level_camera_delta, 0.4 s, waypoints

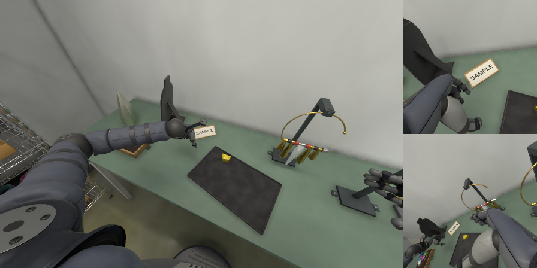R 354 263 100, -83 28 49, 54 16 82, 96, tips 15 -12 123, 21 106 124, 4 106 125, -13 107 122, -28 104 102. L -35 511 476, 30 95 4, 12 0 -99, 36, tips 15 -12 124, 15 -82 126, 7 -43 74, -10 -40 66, -21 -39 59. Base. Camera 618, 0 70 71, 100 0 0

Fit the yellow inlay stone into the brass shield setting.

R500500500t500500500 L638526462500539499501t500500500i500500500m500500500r500500500l500500500
